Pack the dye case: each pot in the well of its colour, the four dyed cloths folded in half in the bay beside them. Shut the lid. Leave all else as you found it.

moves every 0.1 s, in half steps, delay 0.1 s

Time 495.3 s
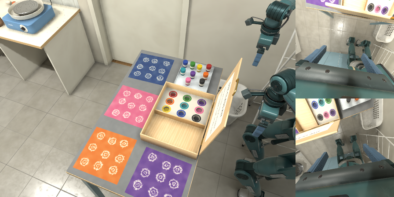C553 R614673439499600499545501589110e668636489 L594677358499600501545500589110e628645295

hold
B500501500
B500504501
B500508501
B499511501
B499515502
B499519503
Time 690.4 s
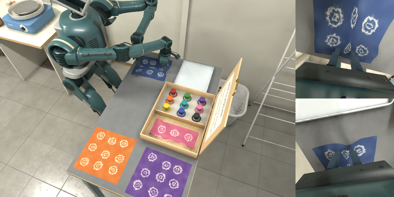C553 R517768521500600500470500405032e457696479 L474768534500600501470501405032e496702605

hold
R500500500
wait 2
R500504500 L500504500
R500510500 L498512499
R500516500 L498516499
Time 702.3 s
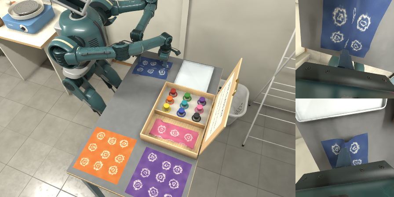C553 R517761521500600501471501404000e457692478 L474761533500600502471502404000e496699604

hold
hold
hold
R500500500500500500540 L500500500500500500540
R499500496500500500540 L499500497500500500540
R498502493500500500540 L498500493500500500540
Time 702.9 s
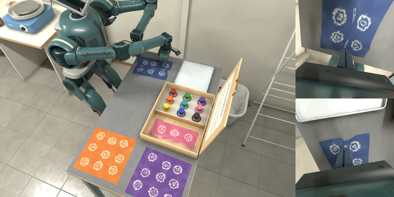C553 R517761521500600501471501404006e457692478 L474761533500600502471502404006e496699604

R496502486500500500539 L496502486498500499540
R493502477 L492504479
R492502470 L490504472
R491504468 L489502467
R491504468 L489504467
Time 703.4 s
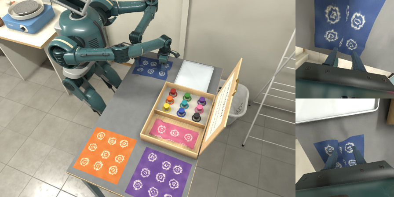C553 R516762516500600500471501404050e457691473 L472762528500600501471501404050e497699599

R491506468 L491508468
R492514472 L492514472
R492520479 L492520479
R495524488 L494522486
R498522493 L498520493498502499500
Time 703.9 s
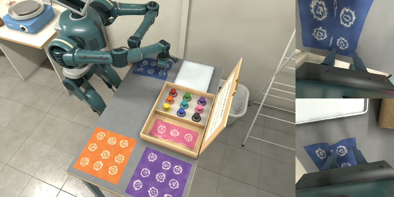C553 R514766508500600501471501404050e456691465 L470765520500600501471501404050e498702590

R499516497 L501516498
R500510500 L500510500
hold
hold
hold
R500502500 L500504500
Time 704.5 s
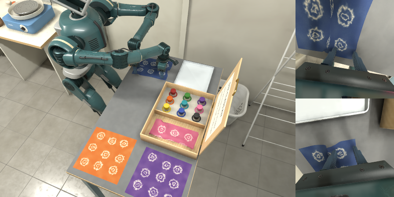C553 R514769508500600500471500404050e456693464 L470768520501600500470500405050e498704589

R499508502 L499510502
R499514502 L499516502
R500516500 L502516501
R500514500 L502514501
R500514500
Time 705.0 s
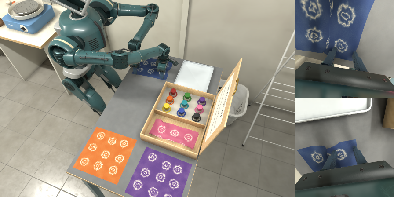C553 R514771508501600501471501404050e456694465 L470770520501600500470500405050e498705589

R500512500 L502510501
L502508501
R500510500 L500506500
R500508500
hold
L502504501
R500506500
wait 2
R500508500 L500506500
R500508500499500502495 L500506500500500500495
hold
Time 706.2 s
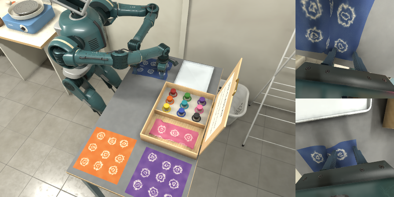C553 R514771508500600501471501404049e456695465 L470770520501600500470500405050e498705589

R501508498499500502497
hold
R499508497500500500496 L502504501502500501493
hold
L500506500
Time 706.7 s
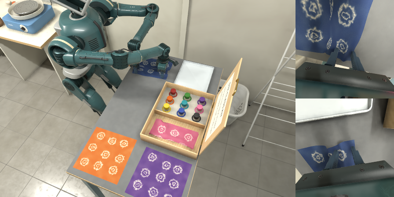C553 R514771508501600501471501404039e456695465 L470770520501600500470501405039e498705589

hold
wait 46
R499510497499500502494 L502506501499498502495
hold
R499508497 L500506500502500501500
R499508497
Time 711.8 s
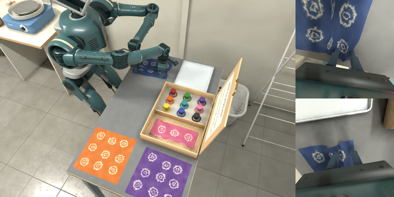C553 R514771508500600501471501404034e456695465 L470770520501600500471500404034e498705589

R499508497499500502494 L500506500500500500494
hold
hold
hold
R499508497500500500493 L499504502501500503494
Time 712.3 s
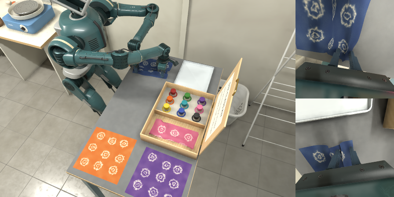C553 R514771508500600501471501404029e456695465 L470770520501600500471500404028e498705589

L499506502
L502506501500500500500
hold
R498508499499500502495 L500506500500500500494
hold
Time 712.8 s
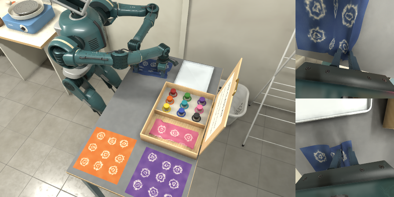C553 R514771508501600501471501404022e456695465 L470770520501600500471500404023e498705589

hold
R498510499499500502497
R498508499499500502494 L500506500501500503494
R499508497
hold
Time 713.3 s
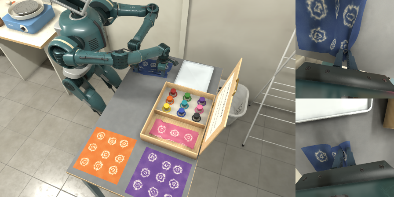C553 R514771509500600500471501404012e456695465 L470770520501600500471500404012e498705589

L500506500500500500500
R499508497500500500496 L499506502500500500496
hold
R499510497499500502497
R499508497
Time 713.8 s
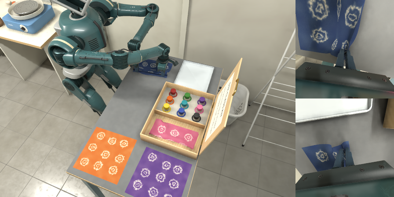C553 R514771508501600501471501404004e456695465 L470770520501600500471500404007e498705589

L500506500502500501495
hold
hold
L500504500499500502500
hold
L500506500
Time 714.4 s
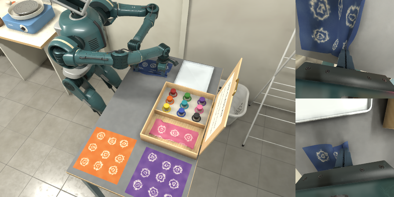C553 R514771508500600501471501404002e456695465 L470770520501600500471501404002e498705589

hold
hold
hold
hold
hold
hold
hold
hold
hold
hold
hold
hold
L500504500
hold
L500506500
hold
hold
hold
hold
hold
hold
hold
hold
hold
L500504500
hold
L500506500
hold
hold
hold
hold
hold
hold
hold
hold
hold
L500504500
hold
L500506500
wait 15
L500504500
L500502500
R500504500 L502500501
R500500500 L502496501
R500494500 L502490501
R500488500 L500486500
R500484500 L499484502
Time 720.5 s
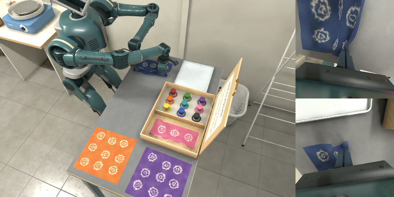C553 R514770508500600500471500404002e456694465 L470769520500600500471500404002e498705589

R499482502 L501482503
R501478503 L501478503
R501476503 L502476501
R501474503 L502474501
R501472503 L501472503
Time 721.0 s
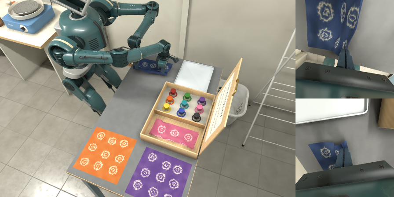C553 R514764509500600500472500404002e456691465 L470763521500600500471500404002e498702590

R501468503 L501468503
R501466503 L501466503
R501462503 L501462504
R503460503 L503460503
R503458505 L503458503
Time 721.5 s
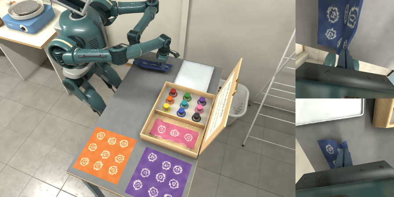C553 R514755510500600500471500404002e456687465 L471754522500600500470500404002e498697591

R503454505 L503454503
R501452504 L501452504
R501450504 L501450504
R503448505500502500500 L503448505
R503444505 L503444503
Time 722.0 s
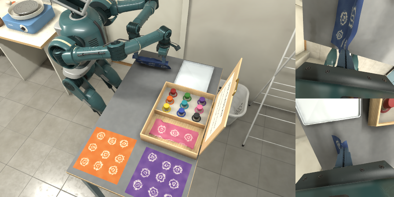C553 R515742511500600500471500404002e455681466 L471741523501600500470501404002e498690593

R503442505 L503442503
R503442505 L503442505
R503442505 L503442505
R503444505 L505444506e494466506
R503448505 L503446505
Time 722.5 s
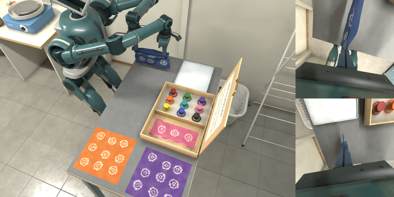C553 R515726512500600501471500404002e454674469 L472725524500600500470501404002e497683594

R503450505 L503450505
R503456505 L503456503
R501462503 L501462503
R501468503 L501468503
R501470503 L501472503
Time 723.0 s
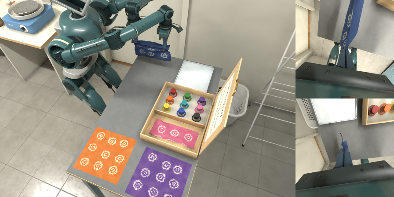C553 R516713513500600501471500404002e453669474 L472712525500600501470501404002e495676595

R501478503 L501478503e494480506
R501484503 L502482501e491476508
R502488501 L502488501e492478506
R500492500 L500494500e494484505
R500496500 L500496500
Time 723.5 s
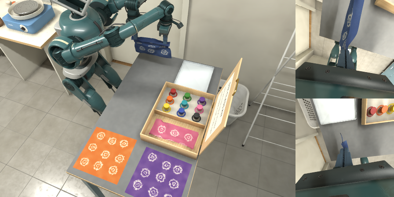C553 R516708514500600500471500404002e452668477 L472707526501600501470501404002e494671596

hold
hold
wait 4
B500498500
B500493499
B500487499
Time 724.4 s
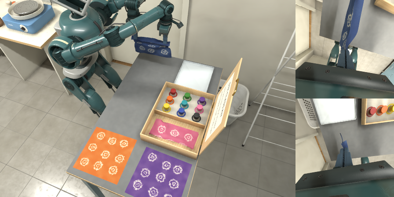C553 R516708514500600500471500404002e452667477 L472707526500600501470501404002e493670596

B501481499
B501477498
B501473498
B501469498
B501466498
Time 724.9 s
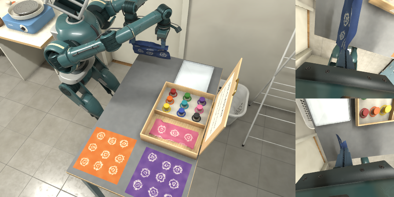C553 R512708503500600500470500405002e448667467 L469707515500600501470501405002e490670585

B500465497
B500465497
L500500500498500499500 B501465497
B501465498
B501467498
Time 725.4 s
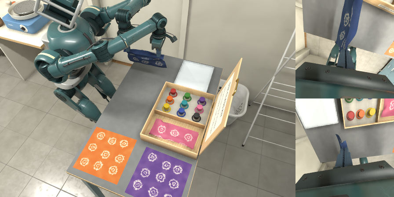C553 R505708484500600501469501405002e441667448 L462707497501600500469501405002e484670567

B501471498
B501475498
B500479498
B500483498
B500489499
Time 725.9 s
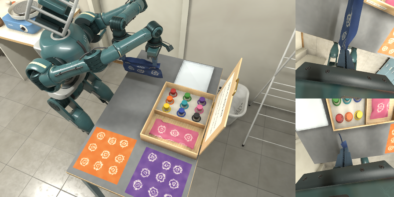C553 R500708469500600501469500405002e435667434 L457707482501600500468500405002e479670552

B500495500
hold
hold
hold
hold
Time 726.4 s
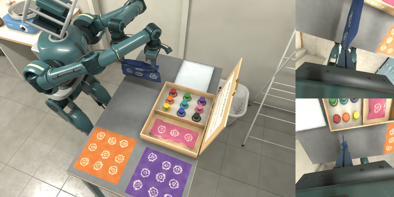C553 R499708466500600500469500405002e434667431 L455707479501600500468500405002e478670549

hold
hold
hold
hold
hold
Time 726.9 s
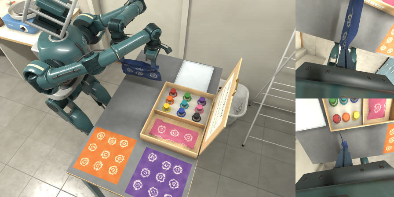C553 R499708466500600500468500405002e434667431 L455707479501600500468500405002e478670549

hold
hold
hold
hold
hold
R500504500 L500504500
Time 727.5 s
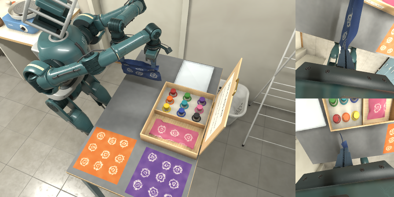C553 R499708466500600500469500405002e434667431 L455707479501600500468500405002e478670549

R498508499 L498508499
R496514499 L497514501
R494520498500502500500 L496520501500502500500
R492528498 L494530500
R492536498500502500500 L491538501
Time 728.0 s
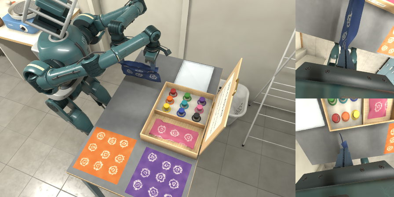C553 R498712466500600500468500405002e434668428 L455711479501600500467500406002e478671549

R490544497500502500500 L491544501500502500500
R489550496500502500500 L489550501500504500500
R487556496500502500500 L487558500
R485560495500504500500 L487562502500502500500
R485560493 L487562502500504500500e506526495
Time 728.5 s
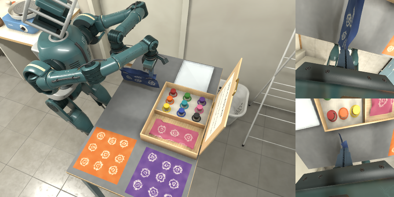C553 R495725465500600500466500406002e434672421 L452725479501600500466501406002e480677548

R484560491503504499500 L486560498500504500500e505522491
R483558486508504496500 L484560491
R482556478513502493500 L484558483500502500500
R482552469514502494500 L483554474
R482550465516500495500 L483548467500502500500
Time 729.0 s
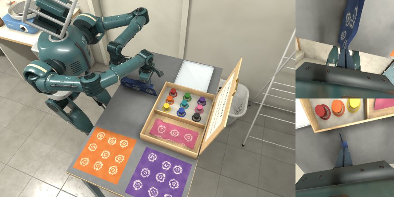C553 R490741461503600507463507407002e433678409 L448741477501600501463501407002e482685544

R480546462516500495500e474520435 L483544461
R480544458514500494500 L481544459
R482542457514500494500 L482542457
R482542457516500495500 L482542457
R481542459516500495500 L481544459
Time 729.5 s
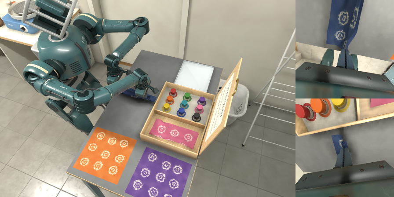C553 R486753450509597521464523409002e426685392 L443753466501600501462501407002e482691531

R483542459514500494500 L483542461
R484540464513500493500 L484538464
R485536466512500495500 L486536464
R487530469511500497500 L487530469
R488526471509500497500 L488526471
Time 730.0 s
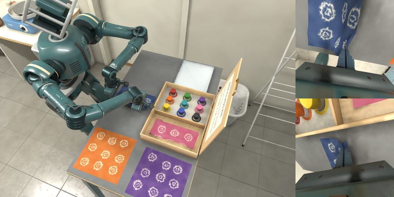C553 R482764439513593533465536413002e416694379 L439764455501600501463501407002e480698518

R489522476508500496500 L489520474
R492516479508500496500 L492516479
R493512481507500498500 L493514483
R494510486504500499500 L493510487
R495508490503500499500 L497506491
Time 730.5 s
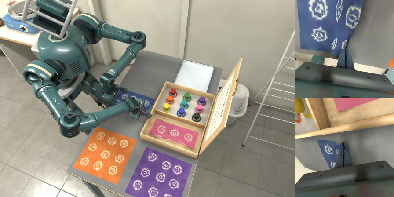C553 R479769433516590540466543416002e409699373 L437769449501600501463501407002e478702512

L499504496
R499502497 L499502497
R500500500
hold
hold
hold
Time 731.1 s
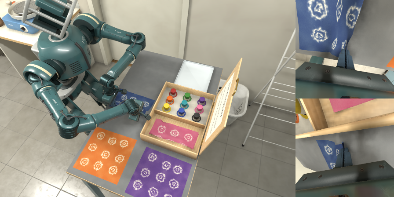C553 R479769432517590540467544416002e408700372 L436769448501600500463501407002e477702510

hold
hold
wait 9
L500500500500500500512
hold
hold
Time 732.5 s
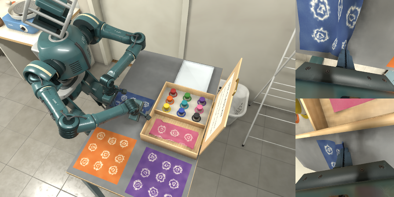C553 R479769432517590540467544416002e408700372 L436769448501600500463501407006e477702510

hold
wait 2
L500498500
L500494500
L500492500
L500488500
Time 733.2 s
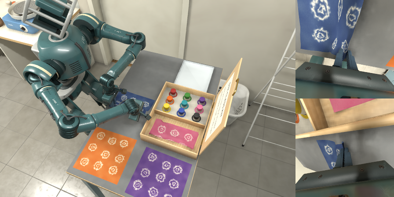C553 R479769432517590540467544416002e408700372 L436768448501600500462501407014e477702510

L502484501
L505472504
L510458509
L519454520
L534460533
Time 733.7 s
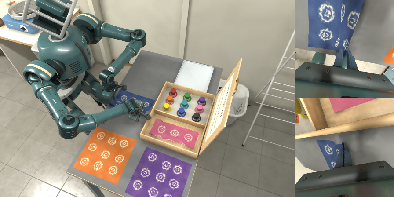C553 R479769432517590540467544416002e408700372 L438761450501600500462501407014e478698512

L543470545497500501500
L545484550495500503500
L550492549492500504500
L555496544492500504486
L563498532492500504500
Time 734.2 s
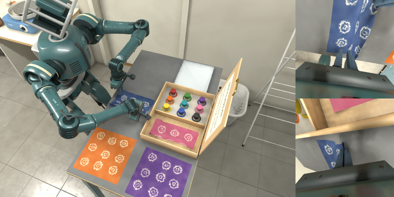C553 R479769432517590540467544416002e408700372 L450755462499600496462495407014e482695530

L567500514492500504500e503502558
L570504499493498502500e499500535
L572506485491498501500
L568508475491500503500
L567508473492500504500
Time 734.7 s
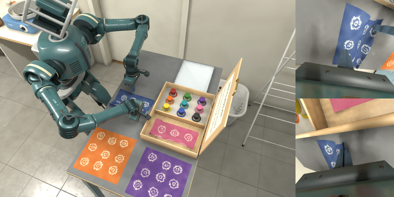C553 R479769432517590540467544416002e408700372 L468755463495599488463487408000e483696544

L565510472493500502500
L558514474491500501500
L549520477
L537528482494500500500
L526534489496500501500
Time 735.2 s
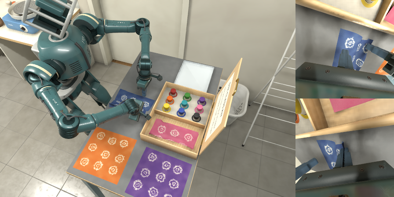C553 R479769432517590540467544416002e408700372 L484759456493598482463480409000e483700542

L516534495
L508530496
L503524497
L502518501
L502512501
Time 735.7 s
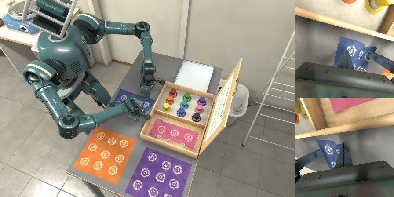C553 R479769432517590540467544416002e408700372 L487767455492598480463479409000e482705540

L500506500
hold
hold
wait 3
L500506500
L501514498
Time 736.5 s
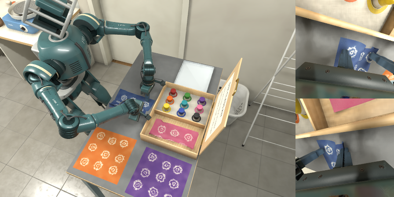C553 R479769432517590540467544416002e408700372 L487768455492598480463479409000e482706540

L499520497
L499524497
hold
L498520499
L498518499
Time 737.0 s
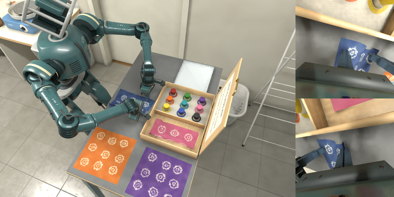C553 R479769432517590540467544416002e408700372 L487769454493598480463479409000e482706540

L498516499
hold
L498514499
hold
hold
hold
L498516499
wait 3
R501502498
R500502494
R497500491
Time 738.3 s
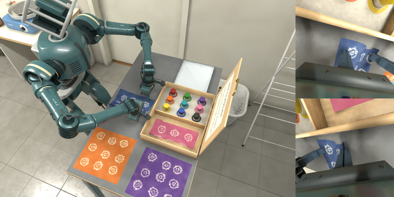C553 R479769432517590540467544416002e408700372 L487769454493598480463479409000e482706540

R497500489
R497500489
R497500489
R495500488
R497500489
